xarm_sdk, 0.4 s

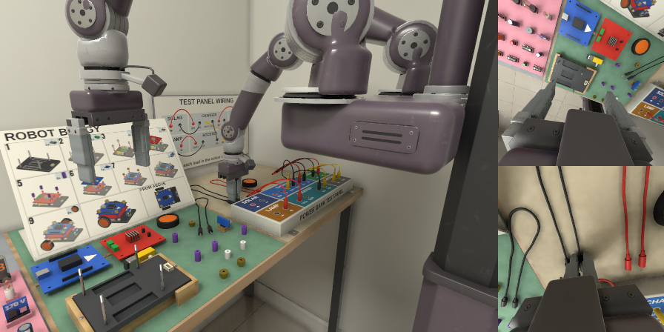R 471 -1 14, 0 0 -100, 7 -100 0, 11. L 309 401 233, 1 0 -100, 30 -95 0, 94. Base. Camera -158 550 358, 68 -68 -27, -70 -71 1
right.set_servo_cartesian([471.2, -1.5, 14.0, 179.8, 0.0, 3.9])
right.set_gripper_position(101)
left.set_servo_cartesian([309.0, 401.3, 233.0, 180.0, -0.4, 17.5])
left.set_gripper_position(850)
base.move(0.0, 0.0, 0.0)

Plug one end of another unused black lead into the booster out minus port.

right.set_servo_cartesian([471.6, -1.4, 34.9, 180.1, -0.3, 3.9])
right.set_gripper_position(90)
left.set_servo_cartesian([309.1, 401.3, 233.0, 180.0, -0.3, 17.5])
